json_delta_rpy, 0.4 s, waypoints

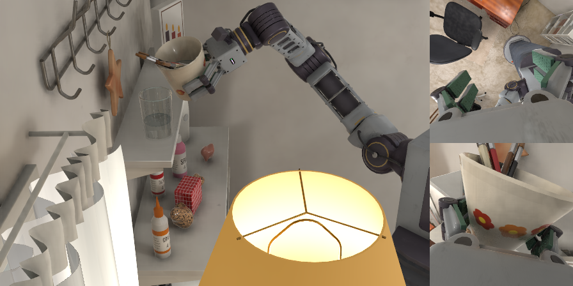R 506 -537 397, 76 -46 -47, -39 -89 23, 98. L 334 255 376, 0 0 -100, 0 -100 0, 112. Camera 1270 422 934, -57 -65 -50, -73 68 -4

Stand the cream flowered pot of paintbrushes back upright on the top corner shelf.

{"right": {"position": {"x": -21.6, "y": -118.3, "z": -18.2}, "rotation": {"roll": 3.1, "pitch": -19.2, "yaw": -8.5}, "grip": 0.71}, "left": {"position": {"x": 0.3, "y": 0.2, "z": -0.1}, "rotation": {"roll": 0.0, "pitch": -0.1, "yaw": 0.0}}}
